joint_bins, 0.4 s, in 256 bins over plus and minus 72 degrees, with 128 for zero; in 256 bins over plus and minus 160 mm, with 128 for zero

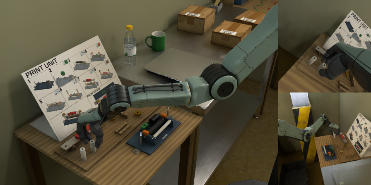R joints -3 40 57 -30 -74 54, 809 -42 22, 0 0 -100, 66 -75 0, 29, tips 19 32 149, 31 80 150, 9 80 150, -13 48 80. Torso joints 718. Base. Camera 815 840 813, -17 -81 -56, -98 22 -2

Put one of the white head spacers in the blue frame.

128 128 128 128 128 128 52 128 131 128 128 124 128 128 125 128 128 128 128 128 128 128 128
